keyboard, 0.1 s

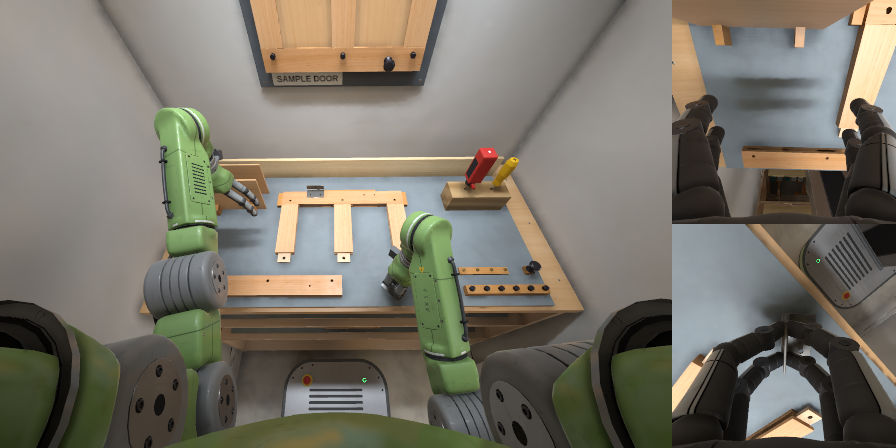R 165 654 246, -1 100 0, -71 0 -71, 0, tips 18 -4 146, 18 8 146, -18 6 146, -18 -6 146. L -309 555 431, -1 100 0, 100 1 0, 126, tips 18 74 147, 18 -74 147, -18 -74 147, -18 74 147. Base. Head 0 56. Camera 703, -1 83 56, 100 1 0

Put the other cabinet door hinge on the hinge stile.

R> a2 L> a3 f1 B 0 17 0.0
